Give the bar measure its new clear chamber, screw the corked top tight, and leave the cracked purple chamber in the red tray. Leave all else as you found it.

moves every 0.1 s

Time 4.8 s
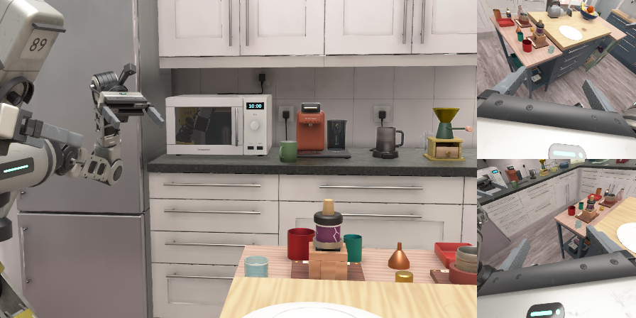C509 R429530481566534568574492433110e335548420 L442534595554544428421496438110e402572668

hold
R501501500500501501500 L502502500
R503503501500502502500 L505505501500499499500
R506506502499503504500 L510509502
R509509502498505506500 L515513503499498498500
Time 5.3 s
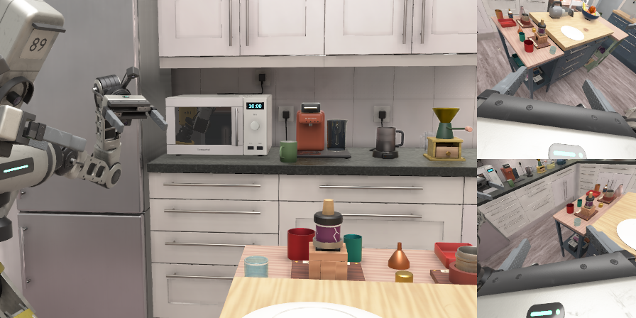C509 R431532481566537565571494430110e338549419 L445536596555543429422497437110e401574668

R514513503497508508500 L522519504498497497500
R517516504497511510500 L527524505499496496500
R520518504497513512500 L533529506499495495500
R521518504497515512500 L538533507498495495500
R522519504497516512500 L541537508498494495500
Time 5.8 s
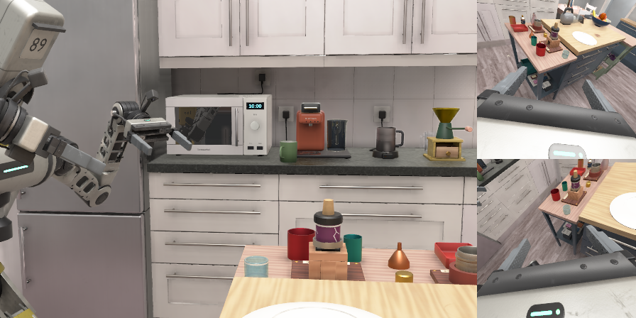C509 R441541483570554547555503416110e357553418 L462551599564536432427501432110e393587663

R521520504497516511500 L543538509498494494500e480519490
R521520503497517511500 L543538509498494494500
R521519504496517511500 L543538509498494494500
R521519504496517510500 L542535508498493494500
R520519504497517509500 L540531505498492493500
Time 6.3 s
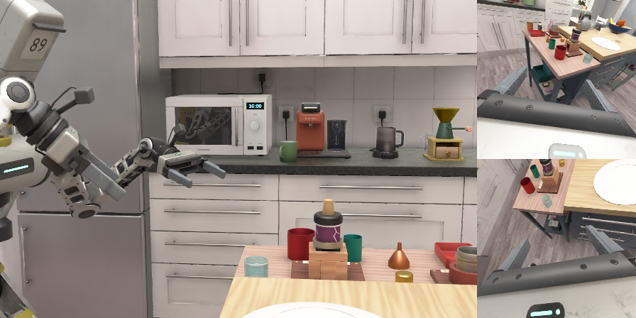C509 R452552486568570522526505404110e379551422 L484570603575527439435506424110e387595658

R519519503497517508500 L535523500499492495500
R518518503497517507500 L529515495500493499500
R516515503497515506500 L523505487502493505500
R513512503497512505500 L517497480503493510500
R509508501498508503500 L510488476504493513500
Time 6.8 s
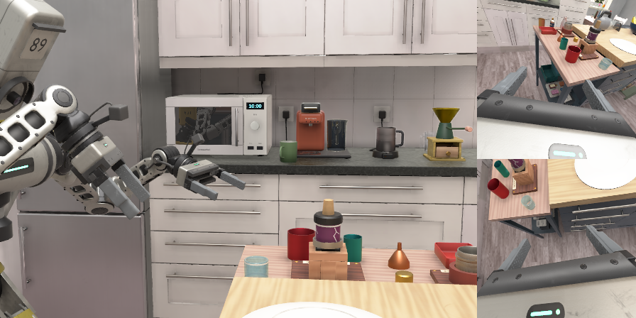C509 R460559487563578502501501400110e395549429 L496575598580531448444505417110e398593659

R506505501499505502500 L504481474505493513500
R503503500499503501500 L501479474505494512500
L500484482503495509500e529436513
R500501500 L499490491502496506500e516454507
L499492492501497505500e517486496
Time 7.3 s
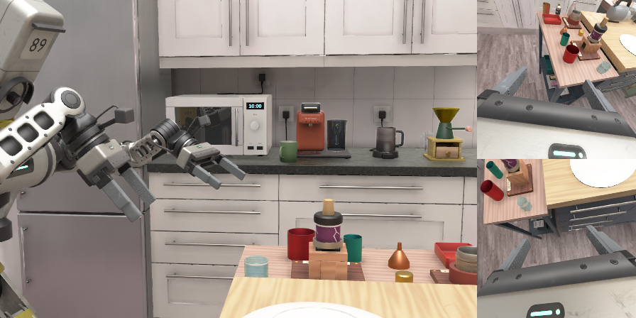C509 R462561487562579497496499400110e398548431 L497567587577549460453502412110e417566665

L499491490501498505500e523507487
L499491488501498505500
L499489486502497505500
L499487484503497506500
L499487485503497505500
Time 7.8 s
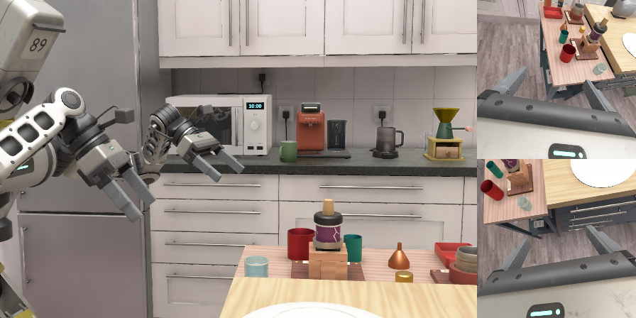C509 R462561487562579497496499400110e398548431 L497561580574558466457500409110e432570655

L499490490502498504500
L499495495
hold
hold
hold
B502500500
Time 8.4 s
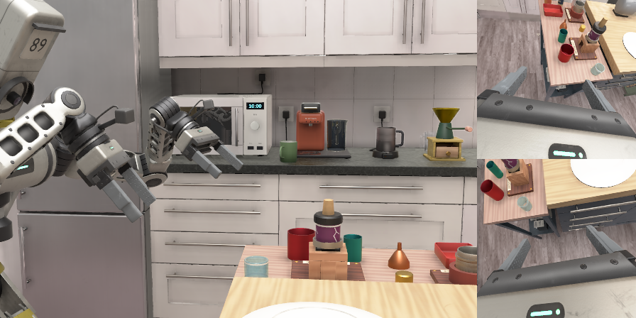C509 R462561487562579497496500400110e398548431 L497559578572561467459500409110e438570650

B510500501
L501500500 B522500502
B535500504
B547500505
B556500506
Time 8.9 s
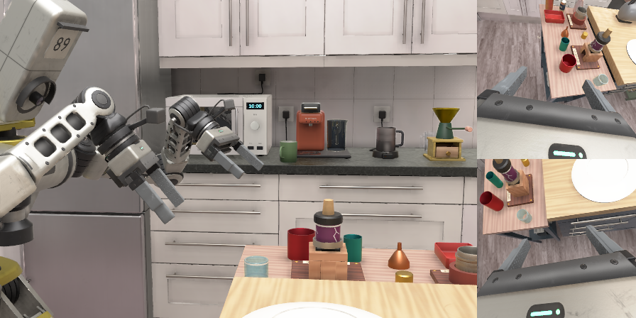C509 R478561484562579498497500400110e412548428 L512559575573560468460500408110e450570646

B562501506
B564501507
B564500507
B562500507
B557500506
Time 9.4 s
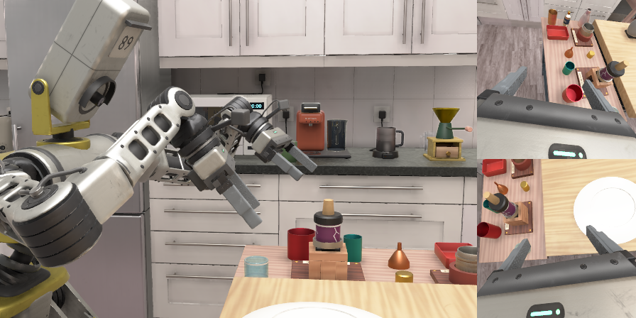C509 R512561477562579499499500400110e447548419 L544559569574561470462500407110e480570639

B548501505
B537500504
B525500503
B513500501
hold
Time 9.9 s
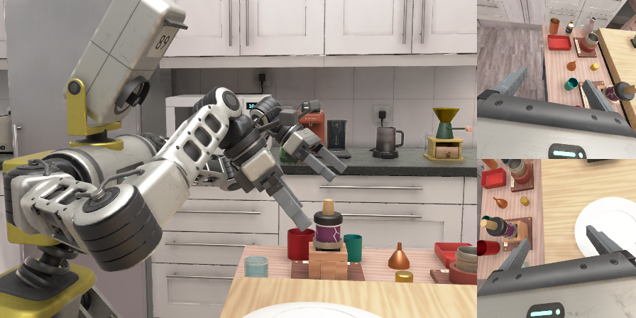C509 R527561474561579500501500400110e466548415 L558559566574561471463500407110e496570635

hold
hold
hold
hold
R501498503501501502489
R503495507501502503500
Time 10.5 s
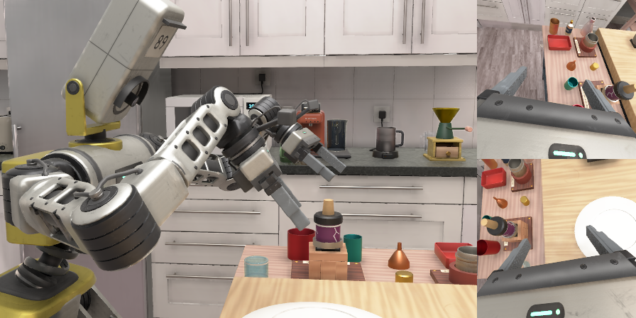C509 R527561475561579500500500400102e466548416 L558559566574561471463500407110e496570635

R506491513502503506500
R508490519504505509500e520480521
R512489526505507512500e522471527
R514490531505508514500e522465533
R515493535504509515500e522465539
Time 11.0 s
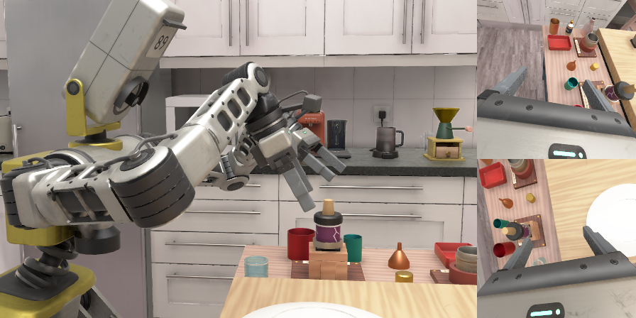C509 R532556486545589500489506401099e476536428 L558559566574561471463500407110e496570635

R516496537504510515500e522473544
R516501538504511516500e522482548
R516506537504511516500e519486549
R516510535503511515500e517492550
R515513532502510514500
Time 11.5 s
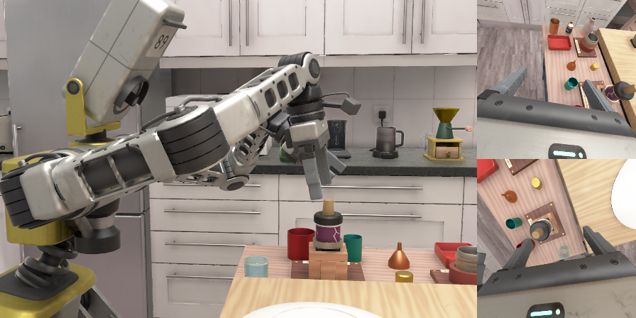C509 R540557506517598500468505405099e487526453 L558559566574561471463500407110e496570635

R511516526501509512500
R509516520501507510500
R506512513501505507500
R504508508500506504500
R502504503500520502500
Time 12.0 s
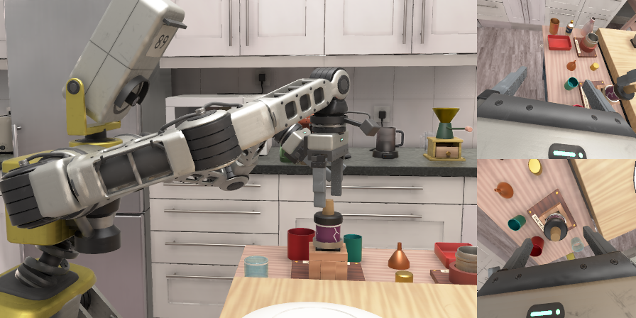C509 R544564515500600500456500410099e491529471 L558559566574561471463500407110e496570635

R501501501500537500500
R500500500500545499500
R500500500500546500500
R500500500500546500500
R500500500500546500500
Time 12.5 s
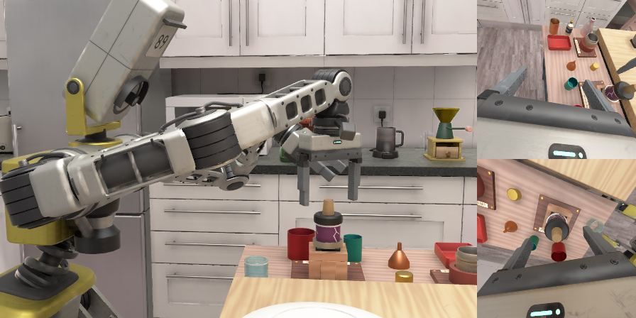C509 R545564516500600500406500466099e491529472 L558559566574561471463500407110e496570635

R500499500500546500500
R500500500500546500500
R500500500500546499500
R500500500500543499500
R500500500500527500500
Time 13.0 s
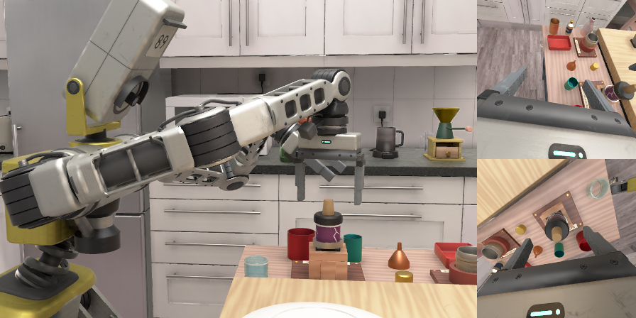C509 R545564516500600500411500546099e490528472 L558559566574561471463500407110e496570635

R500500500500510501500
hold
R500500500500500500500
hold
hold
R500504500500500500470
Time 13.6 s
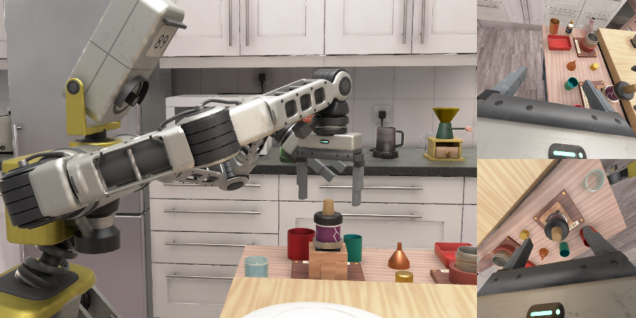C509 R545564516500600500416500554099e490528472 L558559566574561471463500407110e496570635

R500509500
R499516500
R499519500
R500517500
R500512500
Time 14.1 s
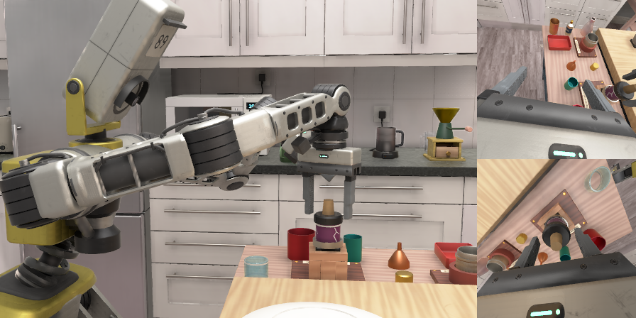C509 R544572516500600500416500554069e491531469 L558559566574561471463500407110e496570635

R500506500
hold
hold
R500500500500500500460
R500500500500500500460
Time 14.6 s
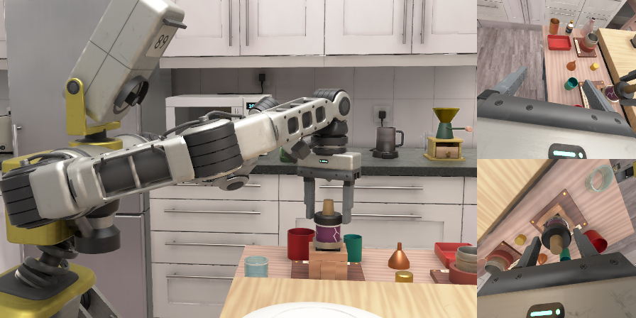C509 R544573516500600500416500554053e492532469 L558559566574561471463500407110e496570635

R500500500500500500460
R500500500500500500490
R500500500500500500490
R500500500500500500490
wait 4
R500500500500477500500
R500499500500453500500
R500499500500443500500
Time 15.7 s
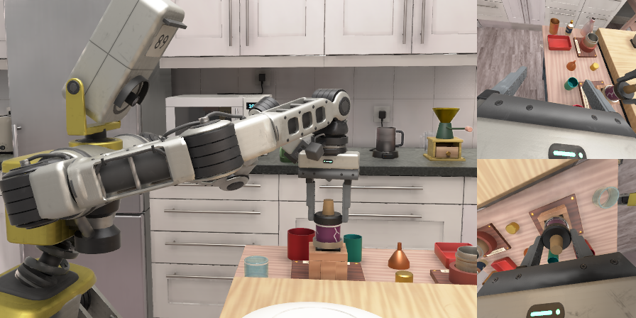C509 R544573516500600500401500514053e492532469 L558559566574561471463500407110e496570635

R499499500500443500500
R499499500500443500500
R499499500500443501500
R500500500500443501500
R500499500500443500500
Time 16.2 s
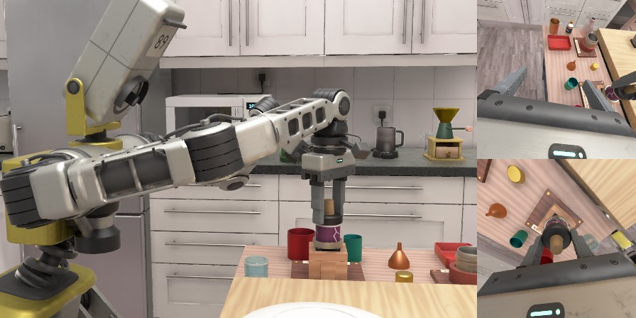C509 R544573516500600500438500422053e492533469 L558559566574561471463500407110e496570635

R499500500500442500500
R499500500500442500500
R499499499500443501500
R500499499500443501500
R500499500500443500500
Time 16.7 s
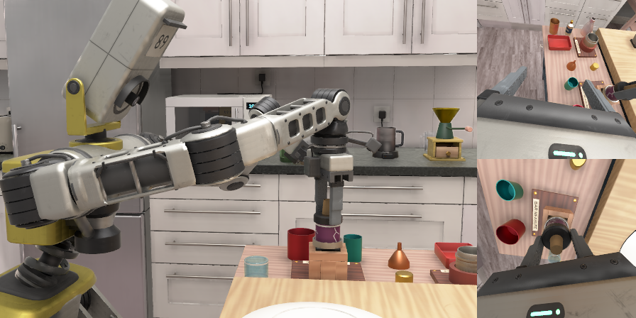C509 R544573516500600501537501407053e492534468 L558559566574561471463500407110e496570635

R500499500499443500500
R500499500499443500500
R500499499500443500500
R500500499500442500500
R500500499500442500500
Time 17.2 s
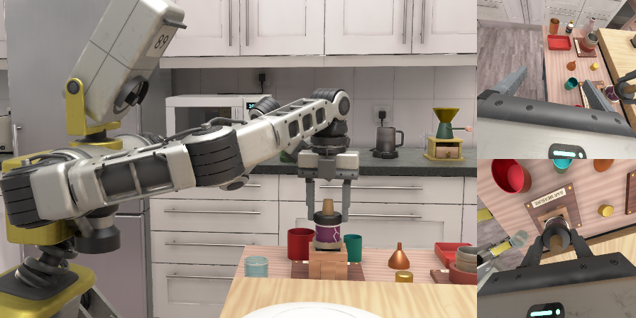C509 R544573516500600501599500486053e492535468 L558559566574561471463500407110e496570635

R500499500499443500500
R500499500499443500500
R500499500499443500500
R500500500500443500500
R500500500500443500500
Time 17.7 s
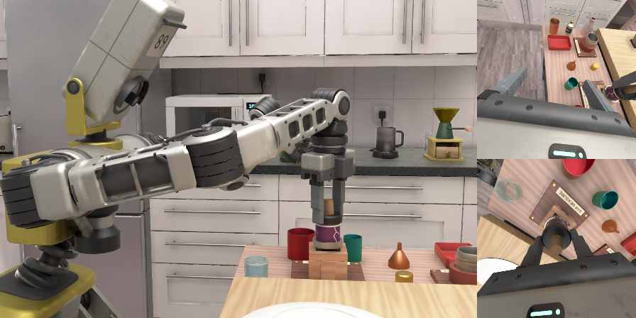C509 R544573516500600500563500578053e492535469 L558559566574561471463500407110e496570635

R500500500500442500500
R500499500499442500500
R500499500500443500500
R500500500500443500500
R500500500500446500514
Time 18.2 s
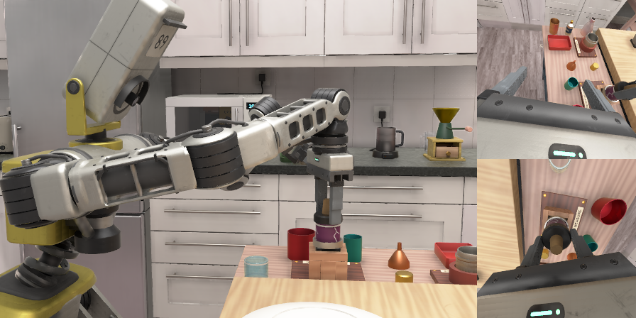C509 R544573516500600500464500593053e492536469 L558559566574561471463500407110e496570635

R500500500499466500500
R500500500500487500500
hold
R500500500500500500500
hold
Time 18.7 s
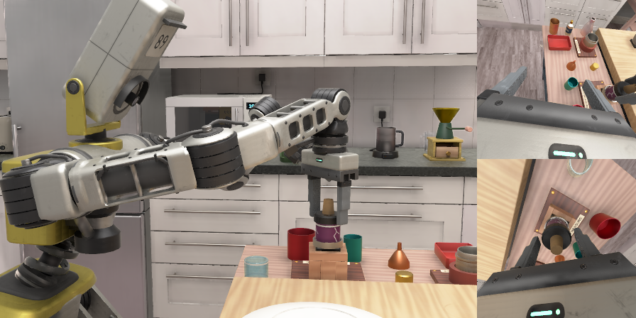C509 R544573516500600500446500584067e492536469 L558559566574561471463500407110e496570635

R500500500500504500500
R500500500500523500500
R500500500500544500500
R500500500500555500500
R500499500500557500500
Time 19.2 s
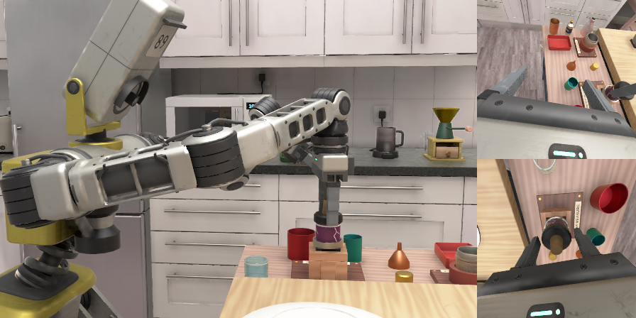C509 R544573516500600500496500600067e492535469 L558559566574561471463500407110e496570635

R500499500500558500500
R500500500500558500500
R500500500500557500500
R500500500500557500500
R500500500500557499500
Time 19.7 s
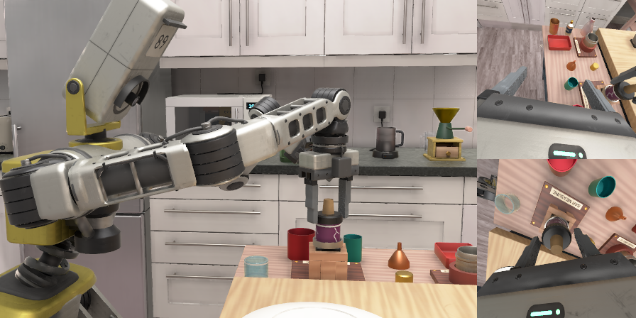C509 R544573516500600500590500544067e492535469 L558559566574561471463500407110e496570635

R500500500500557499500
R500500500500557500500
R500500500500557500500
R500500500500557500500
R500500500500557500500
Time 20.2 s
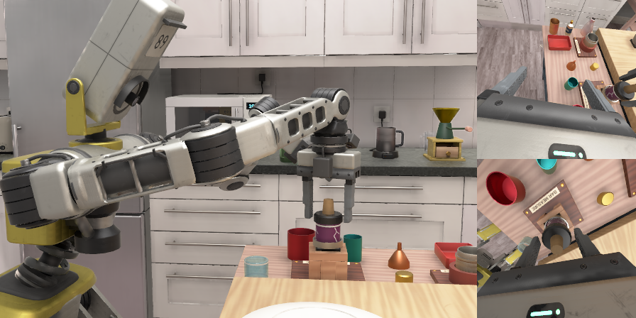C509 R544573516500600500589500454067e492534469 L558559566574561471463500407110e496570635

R500500499500558500500
R500500500500558500500
R500500500500557500500
R500500500500557500500
R500500500500557500500
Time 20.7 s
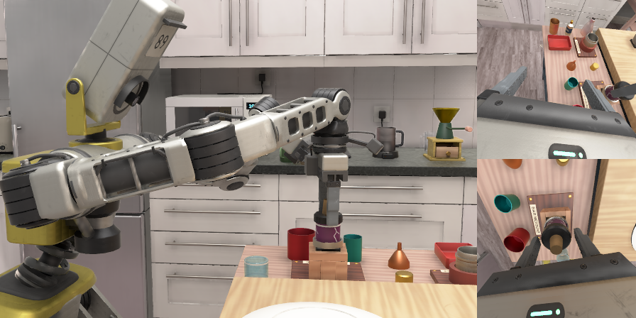C509 R544573516500600500494500400067e492533469 L558559566574561471463500407110e496570635

R500500500500557499500
R500500500500557499500
R500500500500557500500
R500500500500557500500e500502501
R500500500500558500500
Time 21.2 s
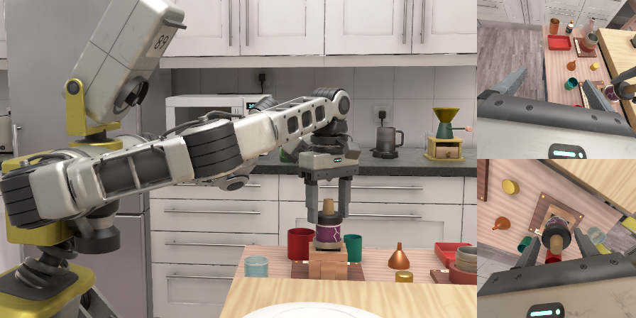C509 R544573516500600500411500455067e492532469 L558559566574561471463500407110e496570635

R500500500500558500500
R500500500500557500500
R499500500500557500500
R500500500500553500500
R500500500500534500500
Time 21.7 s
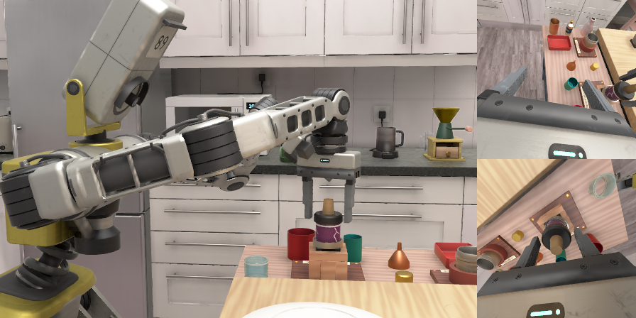C509 R544573516500600500413500550067e491531469 L558559566574561471463500407110e496571635

R500500500500513500500
hold
R500500500500500500460
R500500500500500500460
R500500500500500500460
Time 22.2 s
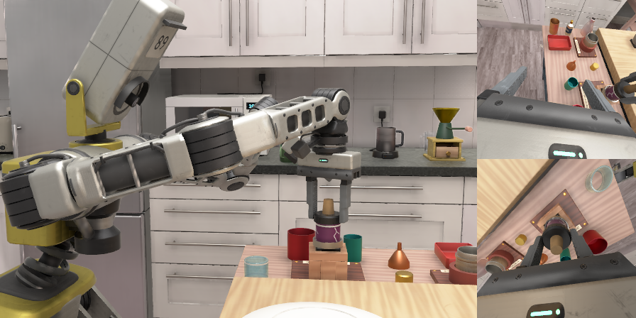C509 R544573516500600500416500554053e491531469 L558559566574561471463500407110e496571635

R500500500500499500490
R500500500500499500490
R500500500500500500490
hold
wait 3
R500500500500477500500
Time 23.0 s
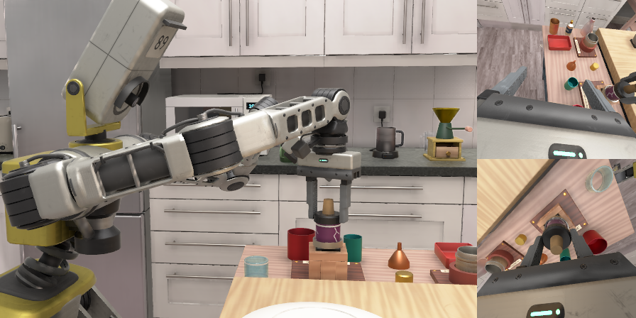C509 R544573516500600500414500551053e491531469 L558559566574561471463500407110e496571635

R500500500500454500500
R500500500500443500500
R500500500500443501500
R500500500500443501500
R500500500500443500500
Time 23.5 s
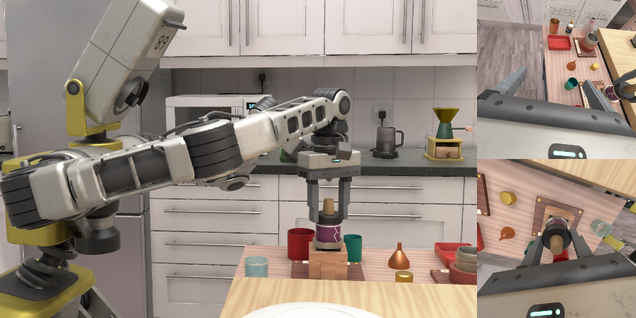C509 R545573516500600500411500454053e492532469 L558559566574561471463500407110e496571635

R500500500500442500500
R500500500500442501500
R500500500500443501500
R499500500500443500500
R499500500499443500500
